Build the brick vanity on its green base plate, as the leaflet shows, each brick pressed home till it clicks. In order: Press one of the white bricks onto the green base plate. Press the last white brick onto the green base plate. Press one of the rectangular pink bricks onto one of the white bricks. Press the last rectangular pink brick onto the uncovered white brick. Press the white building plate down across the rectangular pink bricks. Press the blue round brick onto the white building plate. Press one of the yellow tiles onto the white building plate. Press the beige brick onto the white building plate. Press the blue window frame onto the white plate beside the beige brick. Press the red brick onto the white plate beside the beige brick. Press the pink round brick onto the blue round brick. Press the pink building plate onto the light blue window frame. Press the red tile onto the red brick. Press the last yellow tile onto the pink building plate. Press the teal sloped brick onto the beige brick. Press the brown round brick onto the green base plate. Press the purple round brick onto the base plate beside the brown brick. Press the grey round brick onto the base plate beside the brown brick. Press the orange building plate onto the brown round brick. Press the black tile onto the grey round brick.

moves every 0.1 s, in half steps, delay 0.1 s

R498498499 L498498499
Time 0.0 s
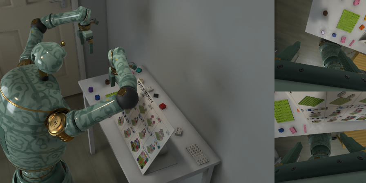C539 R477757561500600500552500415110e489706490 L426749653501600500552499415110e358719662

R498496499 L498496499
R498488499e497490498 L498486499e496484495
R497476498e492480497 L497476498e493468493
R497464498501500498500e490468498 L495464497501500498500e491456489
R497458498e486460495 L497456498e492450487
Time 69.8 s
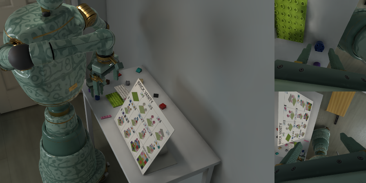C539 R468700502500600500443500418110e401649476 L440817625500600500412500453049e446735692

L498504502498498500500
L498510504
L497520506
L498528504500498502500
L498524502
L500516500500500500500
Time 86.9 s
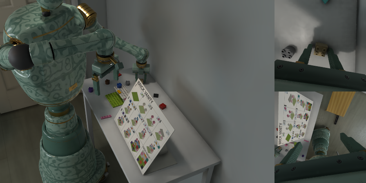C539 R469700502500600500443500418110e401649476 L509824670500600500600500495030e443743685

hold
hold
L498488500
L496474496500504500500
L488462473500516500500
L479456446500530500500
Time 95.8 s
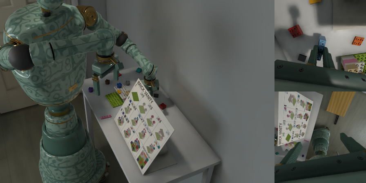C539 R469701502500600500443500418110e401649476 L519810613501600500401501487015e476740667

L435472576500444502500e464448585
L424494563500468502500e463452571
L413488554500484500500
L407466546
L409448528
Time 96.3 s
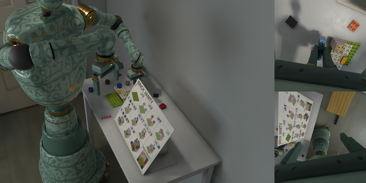C539 R469701502500600500443500418110e401649476 L499803631501600499412501453014e467725690

L421448509
L448476499
L478510500
L494516501
hold
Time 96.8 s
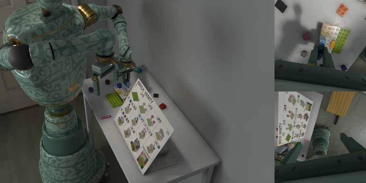C539 R469701502500600500443500418110e401649476 L485797633501600500412500453014e467712697

L498500500
hold
hold
L498504500500502502500
L498512500
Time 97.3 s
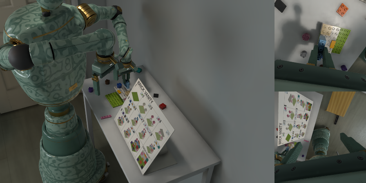C539 R469700502500600500443500418110e401649476 L485798633501600500412500453014e467713697

L498520500
L498526500
L500526498e482532494
L500520498
L500514498
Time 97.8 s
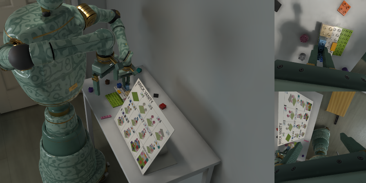C539 R469701502500600500443500418110e401649476 L485804633500600500411499454014e464719696

L500510498
hold
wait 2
L500506500
L498510500
L498514500
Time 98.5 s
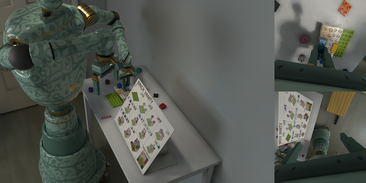C539 R468700502500600500443500418110e401649476 L485805633500600500411500454014e462721695

L498516500500500500500
L498516500
hold
L498514502
L498510502
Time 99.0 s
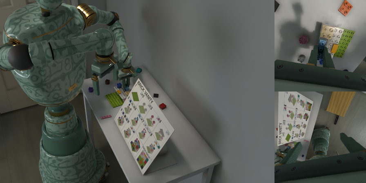C539 R468700502500600500443500418110e401649476 L485806633500600500411500454014e462722695

L498504502
L498502500
hold
hold
hold
L500500500500500500500
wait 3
L500500500500500500510
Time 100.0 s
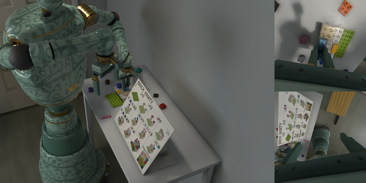C539 R469700502500600500443500418110e401649476 L485806633500600500411500454014e462722695

hold
hold
L498488500
L500472502
L519454494500486500500
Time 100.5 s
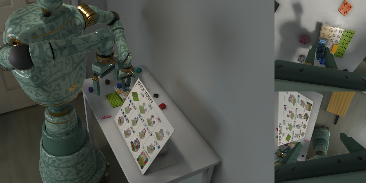C539 R469700502500600500443500418110e401649476 L485805633500600500411500454024e463721695

L546440480500468500525
L575438467500446500500
L596446459500428500500
L609464452500414500500
L609488452500410500500
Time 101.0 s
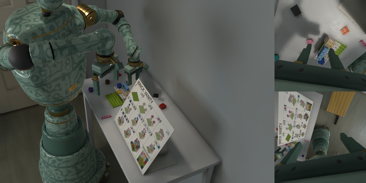C539 R468700502500600500443500418110e401649476 L500791627500600500434500425049e471719691

L605514453500408498500e534566419
L599538455500408498500e526568410
L592560458500408498500e521564403
L588576462502410496500
L580584465502420496500
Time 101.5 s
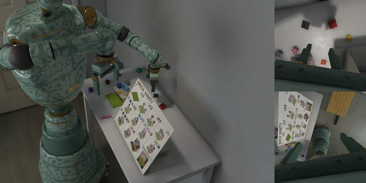C539 R469700502500600500443500418110e401649476 L527797614499600500513500401049e480736668

L567584470500434496500
L544570482500456496500
L521552494500476496500
L506528501501490494500
L500512502
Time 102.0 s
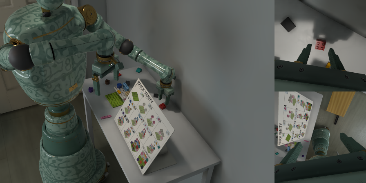C539 R469701502500600500443500418110e401649476 L542816607498600500561501421049e484742646

L498504502500500498500
hold
hold
L498502502
L498508500500498500500
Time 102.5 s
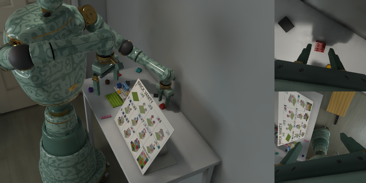C539 R469700502500600500443500418110e401649476 L542817608500600500562500422049e484743646

L496518498
L496526498500496500500
L496524500
L498518500
hold
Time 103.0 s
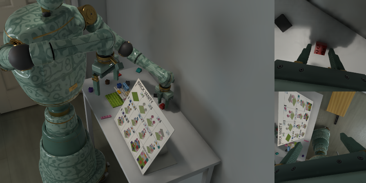C539 R469701502500600500443500418110e401649476 L542822607500600500564500423049e483744643

L500502500
L500500500
hold
L500500500500500500460
L498498502500500500460
L498498502500500498462
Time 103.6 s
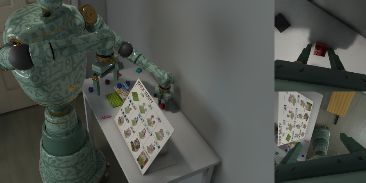C539 R469700502500600500443500418110e401649476 L542824607500600500564500423038e484744642

hold
L500500500500500500500
L500490500
L500476500
L500452502500502502500
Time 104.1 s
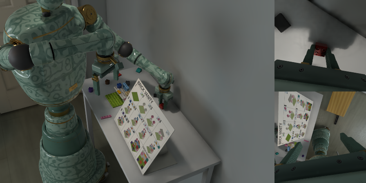C539 R469701502500600500443500418110e401649476 L542823607500600500564500423030e483744643

L498424500500506502500
L500400500500508500500
L500388500500510500500
L498380500500512502500
L494380499500512502500
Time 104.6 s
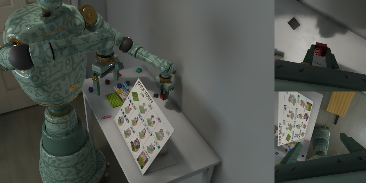C539 R469700502500600500443500418110e401649476 L542802607501600500560499420030e485740652

L478386504500512502500
L455394508500514502500
L426418513500512502500
L402446517500510502500
L386470520500508504500
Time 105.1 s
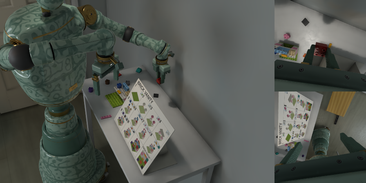C539 R469701502500600500443500418110e401649476 L533774609502600499550499414030e487730666

L382488519500506504500e470468568
L378500521e466472561
L380506521e467472553
L386522520e466482545
L392542518e459500534
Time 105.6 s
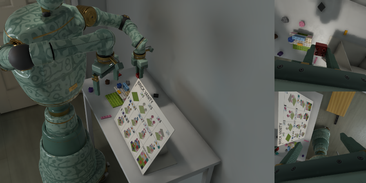C539 R469700502500600500443500418110e401649476 L502770614502600499546499411030e479721683

L414570514e450530522
L439594509e441552511
L465604505e440560497
L486596503e449554491
L494576501e463540491
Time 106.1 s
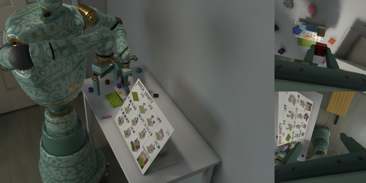C539 R469700502500600500443500418110e401649476 L482790617500600500546500411030e466729688

L498548500e477524492
L500524500
hold
hold
hold
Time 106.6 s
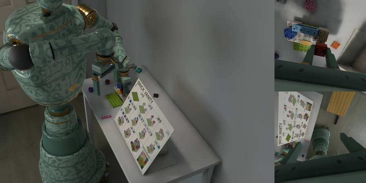C539 R469700502500600500443500418110e401649476 L482802618501600500546499411030e460735686

hold
hold
L500498498
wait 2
L498506500500502502500
L498512502
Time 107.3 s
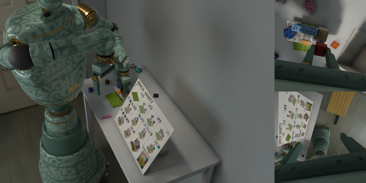C539 R469700502500600500443500418110e401649476 L482802617501600500546499411030e460736686

L498520502
L498528500
L500526500
L502520502
L500514500
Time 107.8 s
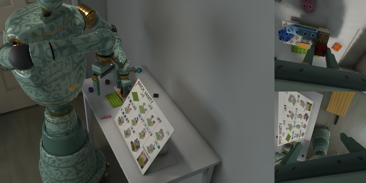C539 R469700502500600500443500418110e401649476 L482808617500600500546500411030e458738684

L500510500
hold
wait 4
L500500502
L502500502
L502502502
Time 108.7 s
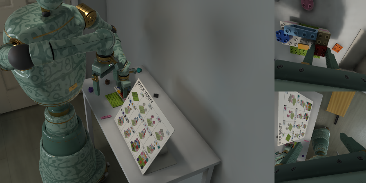C539 R468700502500600500443500418110e401649476 L482810617500600500546500411030e458739684

L500506502
L498510500
L498514500
L498516500
L498516500500500502500
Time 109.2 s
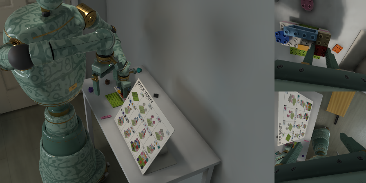C539 R468700502500600500443500418110e401649476 L482811618500600500546500411030e457739684

hold
L498514500
L498508500
L498504500
L498500500
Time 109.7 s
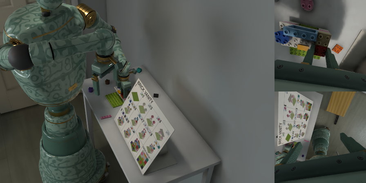C539 R468701502500600500443500418110e401649476 L482811618500600500546500411030e458739684

hold
hold
hold
L500500500500500500510
hold
hold
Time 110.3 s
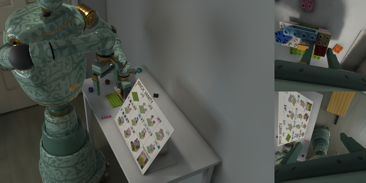C539 R469700502500600500443500418110e401649476 L482811618500600500546500411040e458739684

hold
hold
L500488500
L500474500
L505450509
L512428519500498500509
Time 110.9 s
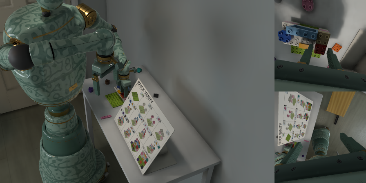C539 R469700502500600500443500418110e401649476 L482807618500600500546500411040e459738684

L523416536500496500500
L533414553500494500500e536400549
L542454568500492502500e518408544
L546510572500492502500e491448531
L544558566502494500500
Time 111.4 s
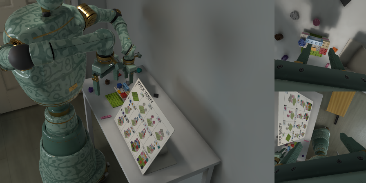C539 R469700502500600500443500418110e401649476 L490791630500600499550500413049e466717695

L535590555502494500500
L524598542500494500500
L517590530500496498500
L510568519
L503544506
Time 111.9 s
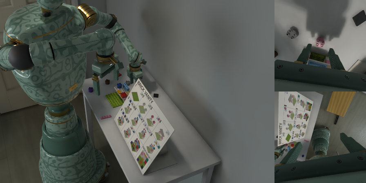C539 R469700502500600500443500418110e401649476 L498811642499600500554500416049e459725694

L500524500
hold
L500500500
L500498500500498500500
hold
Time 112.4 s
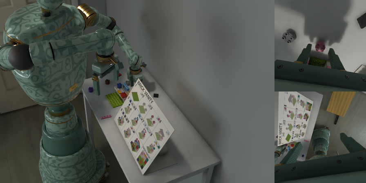C539 R469700502500600500443500418110e401649476 L499817643500600500554500416049e457730692

hold
L500506500
L498512498
L498520498
L498524498
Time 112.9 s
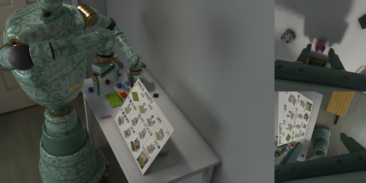C539 R469700502500600500443500418110e401649476 L499819643500600500554500416049e457731692

L498522500
L498514500
hold
L500502500500498500460
L500500500500498500460
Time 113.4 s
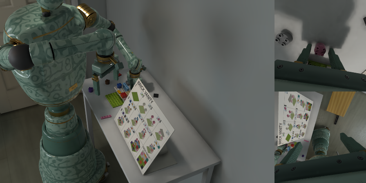C539 R469700502500600500443500418110e401649476 L498823643500600500555500416049e456734690

L500500500500500500460
L500498500500500500490
L500496500500500500490
L498484500500500500490
L498468500
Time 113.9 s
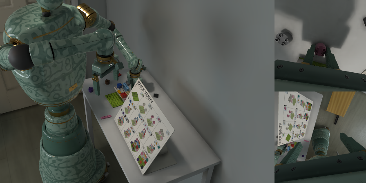C539 R469700502500600500443500418110e401649476 L498823642500600500555500417030e456734690

L500436502500502500500
L498410502500504500500e519434536
L486392501500506500500e522414540
L468388497500508500500e516406540
L434414492500510502500e489432535
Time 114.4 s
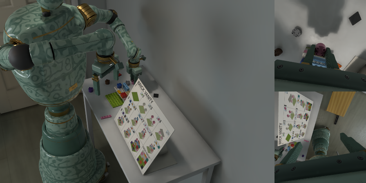C539 R469701502500600500443500418110e401649476 L496801643501600500552499415030e460720697

L404450491500508502500
L402498493500506500500
L420534493500506500500
L452544496
L482536498
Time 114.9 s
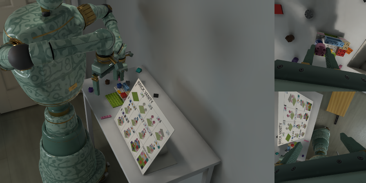C539 R468700502500600500443500418110e401649476 L475797641501600500546499411030e451713703

L496520500
L498506500
hold
hold
L500512500
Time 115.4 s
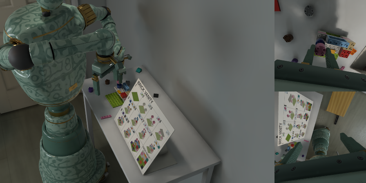C539 R469700502500600500443500418110e401649476 L474801640501600499546499411030e449717702

L502524500
L500522500
L500514502
L500510500
L500510500
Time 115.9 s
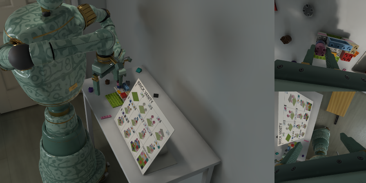C539 R468700502500600500443500418110e401649476 L474805641500600499546499411030e448720701

L500516500
L500518500
hold
hold
L500508500
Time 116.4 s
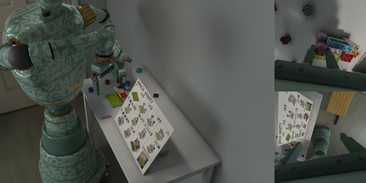C539 R468700502500600500443500418110e401649476 L474806641501600500546499411030e447721701

L500502500
L500500500
hold
hold
L498500500500500502511
hold
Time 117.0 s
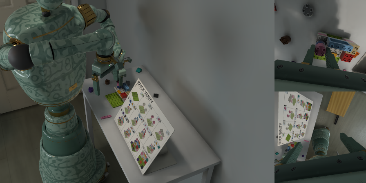C539 R468700502500600500443500418110e401649476 L474806641501600500546499411030e448721701

hold
hold
L500490500
L500476500500500498500
L497458488
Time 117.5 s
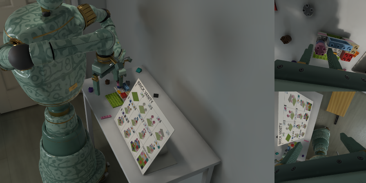C539 R469700502500600500443500418110e401649476 L474805640500600500546500411041e448720701

L491440465500502500500
L482432438500504500493
L472440411500506500500
L467460395500506500500
L464486384500508500500
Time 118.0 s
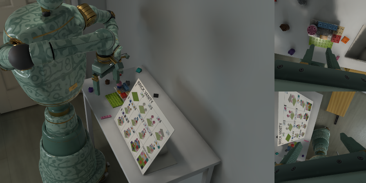C539 R469700502500600500443500418110e401649476 L469790625501600500544499410034e456721698

L464516384500510500500
L466546390500510500500e476612387
L469570403500508500500
L472584413500508500500
L475590425498508500500
